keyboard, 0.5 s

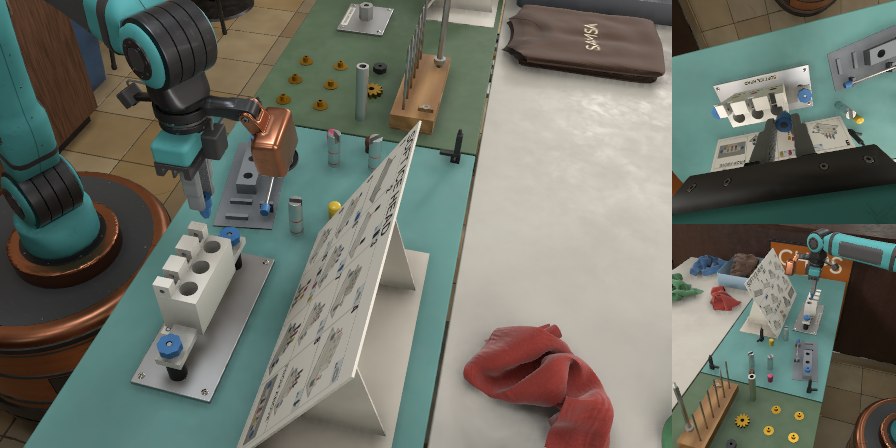R -181 569 634, 1 100 0, 24 0 97, 22. Camera 1572, 0 70 71, 100 0 0

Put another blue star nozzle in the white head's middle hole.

> a4 f38 s36 e1 x21
